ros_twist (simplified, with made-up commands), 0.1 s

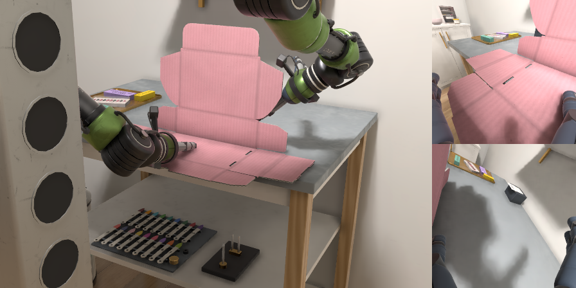R 610 -107 878, 55 77 -33, 75 -27 61, 126, tips 0 -100 129, 12 100 130, -12 100 130. L 372 97 775, 67 68 -29, 69 -72 -8, 126, tips 0 101 128, 12 -101 129, -12 -102 129. Base. Camera -511 -556 1170, 83 45 -34, 48 -88 2

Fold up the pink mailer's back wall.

right_twist: {linear: {x: 0.016, y: -0.099, z: -0.022}, angular: {x: 0.09, y: 0.01, z: -0.49}}
right_gripper: {position: 0.126}
right_thumb: {thumb_x: 0.000, thumb_y: 0.000, thumb_z: 0.000}
right_index: {index_x: 0.000, index_y: 0.000, index_z: 0.000}
right_middle: {middle_x: 0.000, middle_y: 0.000, middle_z: 0.000}
left_twist: {linear: {x: 0.000, y: 0.000, z: 0.000}, angular: {x: 0.00, y: 0.00, z: 0.00}}
left_gripper: {position: 0.126}
left_thumb: {thumb_x: 0.000, thumb_y: 0.000, thumb_z: 0.000}
left_index: {index_x: 0.000, index_y: 0.000, index_z: 0.000}
left_middle: {middle_x: 0.000, middle_y: 0.000, middle_z: 0.000}
cmd_vel: {linear: {x: 0.000, y: 0.000}, angular: {z: 0.00}}
